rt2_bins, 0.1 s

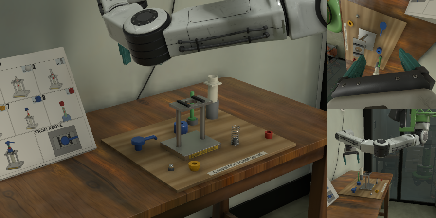R 846 127 253, -6 -13 -99, 86 50 -11, 94. Base. Camera -343 849 663, 78 -51 -37, -55 -83 -1

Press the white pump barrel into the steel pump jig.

0 135 108 124 131 127 122 0 128 128 128
